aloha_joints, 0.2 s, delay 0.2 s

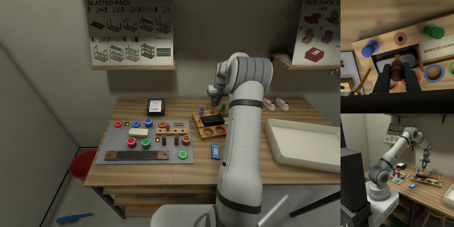R joints 11 44 76 0 60 -12, 692 -120 151, -1 0 -100, 2 -100 0, 22. Torso joints 498. Base. Head 0 44. Camera 6 150 733, 72 0 -69, 0 -100 0
[0.188, 0.774, 1.323, 0.002, 1.056, -0.208, 0.20, 0.498, 0.000, 0.000, 0.000, 0.000, 0.767]

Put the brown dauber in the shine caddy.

[0.195, 0.883, 1.171, 0.004, 1.090, -0.199, 0.11, 0.498, 0.000, 0.000, 0.000, -0.001, 0.768]
